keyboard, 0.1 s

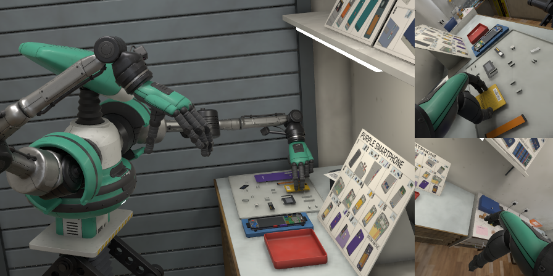R -88 350 1200, 0 100 0, 97 0 -25, 96, tips 15 -12 123, 21 106 124, 4 106 125, -13 107 122, -28 104 102. L 234 772 2097, 0 100 0, -5 0 100, 43, tips 15 -19 124, 24 -76 125, 6 -78 125, -10 -40 61, -21 -40 55. Base. Camera 1650, -2 27 96, 100 9 0

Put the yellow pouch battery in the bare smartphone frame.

L> r3 x15 thumb 0 -1 0 index -1 2 0 middle 0 1 0
